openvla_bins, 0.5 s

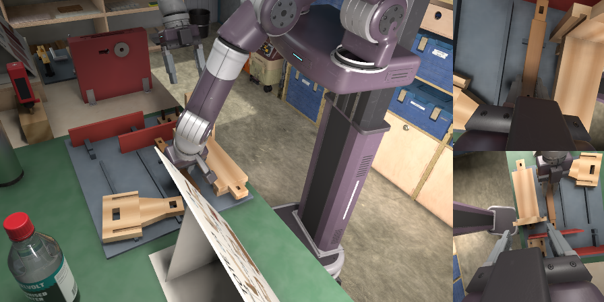R -102 -199 916, 18 94 29, -86 30 -42, 74. L -121 53 903, -25 47 85, 86 -29 41, 27. Camera 656, 4 -77 -63

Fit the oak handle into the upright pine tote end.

128 128 128 128 128 128 200 146 98 83 128 117 127 0
